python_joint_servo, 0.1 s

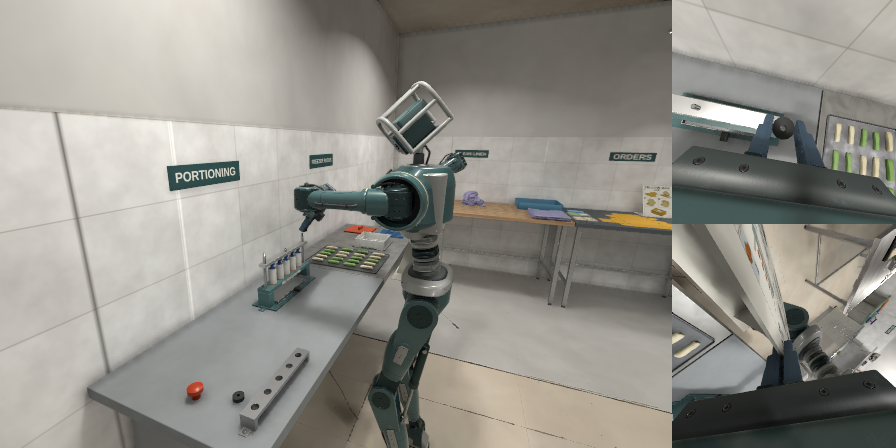R joints 56 121 -85 119 -50 92 -92, 108 -409 252, -40 61 -68, -87 -1 50, 2. L joints 88 3 -94 85 53 -83 -93, 537 -69 254, 57 1 -82, 1 -100 0, 29. Torso joints 486. Base. Camera -157 1169 638, 38 -89 -25, -92 -40 1
right.servo_j([0.979, 2.115, -1.491, 2.075, -0.871, 1.601, -1.607])
right.gripper.move(0.002)
left.servo_j([1.535, 0.047, -1.644, 1.487, 0.932, -1.440, -1.624])
left.gripper.move(0.029)
torso.move(0.486)
base.move(0.000, 0.000, 0.000)

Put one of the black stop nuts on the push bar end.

right.servo_j([0.979, 2.114, -1.490, 2.075, -0.870, 1.603, -1.605])
right.gripper.move(0.000)
left.servo_j([1.532, 0.044, -1.643, 1.455, 0.930, -1.421, -1.647])
left.gripper.move(0.025)
